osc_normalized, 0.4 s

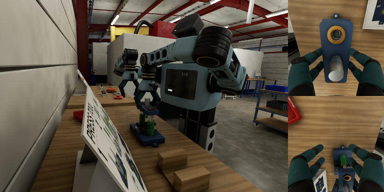R 281 -218 1059, -1 0 -100, -95 32 1, 57, tips 18 -36 131, 19 37 131, -19 37 131, -19 -37 131. L 297 -45 1027, 0 0 -100, 95 -31 0, 53, tips 19 35 131, 19 -35 131, -19 -35 131, -19 35 131. Base. Camera 758 480 1220, -63 -75 -19, -77 63 5

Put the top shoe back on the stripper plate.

[0.000, 0.000, 0.000, 0.000, 0.000, 0.000, -0.03, 0.000, 0.000, 0.000, 0.000, 0.000, 0.000, 0.000, 0.000, 0.000, 0.000, 0.000, 0.000, -0.001, 0.000, -0.057, -0.007, 0.002, 0.001, 0.31, 0.000, 0.000, 0.000, 0.000, 0.000, 0.000, 0.000, 0.000, 0.000, 0.000, 0.000, 0.000, 0.000, 0.000, 0.000]
